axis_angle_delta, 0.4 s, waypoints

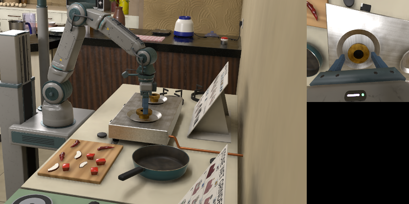R 501 -80 133, 1 0 -100, -28 96 0, 83. Base. Camera 862 -1668 719, -19 93 -32, 98 22 4

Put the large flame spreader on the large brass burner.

position: 12.4 -6.4 -0.2; rotation: 0.13 -0.64 -0.75 14.1; gripper: 8.0
